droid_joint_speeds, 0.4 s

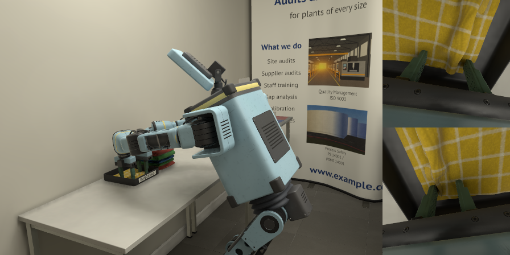R joints 105 4 -88 47 82 -82 -47, 631 -57 21, -2 2 -100, 100 1 -2, 35. L joints 106 4 -89 44 85 -81 -51, 639 65 20, -3 -5 -100, -100 1 3, 67. Torso joints 395. Base. Camera -530 1356 616, 50 -85 -19, -87 -50 -4

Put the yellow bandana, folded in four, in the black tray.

[0.00, 0.00, 0.00, 0.02, -0.01, 0.01, 0.01, 0.68, 0.01, 0.02, 0.00, 0.04, 0.00, -0.01, 0.02, 0.39, 0.000, 0.000, 0.000, 0.000]
